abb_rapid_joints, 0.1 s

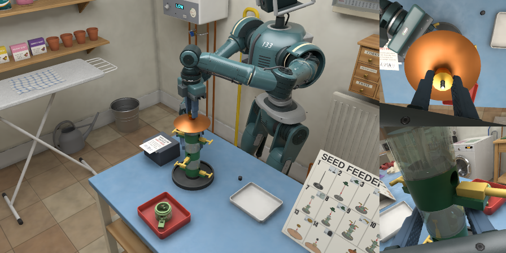R joints 63 -7 -80 53 -42 16 -79, 548 269 1046, 26 95 -17, 96 -26 0, 57. L joints 103 40 -85 72 -85 105 -136, 547 268 1189, 0 0 -100, -19 98 0, 27. Torso joints 484. Base. Camera 911 1218 1788, -29 -79 -54, -93 36 -2
T_ROB_R: MoveAbsJ [63.4,-6.7,-80.4,52.6,-42.0,16.3,-78.8], vmax, fine, tool0;
T_ROB_R: g_MoveTo 56.6;
T_ROB_L: MoveAbsJ [102.7,39.5,-85.1,72.1,-84.7,105.5,-135.5], vmax, fine, tool0;
T_ROB_L: g_MoveTo 27.3;
Set_torso [484.3];
Set_base [0.0,0.0,0.0];

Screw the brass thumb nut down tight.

T_ROB_R: MoveAbsJ [63.5,-6.7,-80.5,52.7,-42.0,16.3,-78.6], vmax, fine, tool0;
T_ROB_R: g_MoveTo 48.7;
T_ROB_L: MoveAbsJ [102.7,39.5,-85.1,72.1,-84.7,105.4,-135.4], vmax, fine, tool0;
T_ROB_L: g_MoveTo 40.3;
